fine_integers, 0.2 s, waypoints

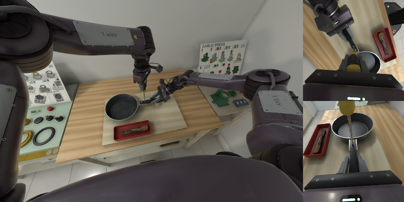R 543 -104 71, 0 77 -64, 100 0 0, 28. L 543 -50 211, 1 0 -100, -84 55 -1, 29. Base. Camera 129 -17 632, 58 -11 -80, -19 -98 0
54283,-10376,7057,-16988,-16959,-7944,2788,54310,-5040,21113,-14918,27575,-46,2861,0,0,0

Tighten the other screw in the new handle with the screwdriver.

54346,-10390,7022,-16990,-16958,-7937,0,54357,-5032,20964,-14832,27642,-63,0,1,9,1
